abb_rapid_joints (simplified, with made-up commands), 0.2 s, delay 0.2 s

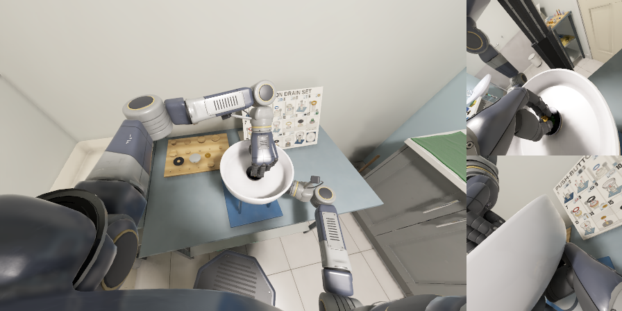R joints 58 10 -63 86 92 -74 -2, 403 4 138, -42 90 -14, 91 43 0, 14, tips 15 28 124, 15 67 125, 7 46 63, -10 43 56, -22 42 51. L joints 13 87 -86 71 123 -101 -100, 402 10 219, -1 -1 -100, 95 31 -1, 5, tips 16 -36 124, 24 -56 125, 6 -55 125, -10 -41 60, -21 -40 54. Torso joints 626. Base. Head 13 52. Camera 108 16 661, 60 14 -79, 23 -97 0
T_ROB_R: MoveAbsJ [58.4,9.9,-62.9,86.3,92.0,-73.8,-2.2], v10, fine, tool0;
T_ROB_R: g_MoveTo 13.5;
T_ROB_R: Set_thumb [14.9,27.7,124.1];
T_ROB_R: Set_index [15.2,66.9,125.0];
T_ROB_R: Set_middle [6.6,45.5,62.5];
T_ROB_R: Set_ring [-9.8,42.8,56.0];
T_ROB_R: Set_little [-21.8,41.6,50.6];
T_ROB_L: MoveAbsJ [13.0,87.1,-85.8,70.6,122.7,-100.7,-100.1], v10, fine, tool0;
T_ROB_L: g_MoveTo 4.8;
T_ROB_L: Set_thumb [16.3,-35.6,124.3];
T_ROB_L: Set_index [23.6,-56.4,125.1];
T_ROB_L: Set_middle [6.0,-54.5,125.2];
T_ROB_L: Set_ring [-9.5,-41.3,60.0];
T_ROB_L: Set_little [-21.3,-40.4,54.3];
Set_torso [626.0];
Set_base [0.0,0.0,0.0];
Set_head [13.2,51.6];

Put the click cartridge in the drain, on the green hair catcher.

T_ROB_R: MoveAbsJ [58.4,10.0,-62.9,86.2,92.1,-73.7,-2.2], v10, fine, tool0;
T_ROB_R: g_MoveTo 0.4;
T_ROB_R: Set_thumb [17.8,63.0,108.9];
T_ROB_R: Set_index [21.7,31.1,108.0];
T_ROB_R: Set_middle [6.6,44.8,63.4];
T_ROB_R: Set_ring [-10.0,42.6,55.9];
T_ROB_R: Set_little [-21.5,41.6,50.5];
T_ROB_L: MoveAbsJ [12.6,87.4,-85.9,70.4,122.4,-101.1,-100.3], v10, fine, tool0;
T_ROB_L: g_MoveTo 14.6;
T_ROB_L: Set_thumb [16.2,-31.6,124.4];
T_ROB_L: Set_index [23.9,-61.1,125.0];
T_ROB_L: Set_middle [6.0,-59.4,125.6];
T_ROB_L: Set_ring [-9.5,-41.3,61.0];
T_ROB_L: Set_little [-21.3,-40.4,55.4];
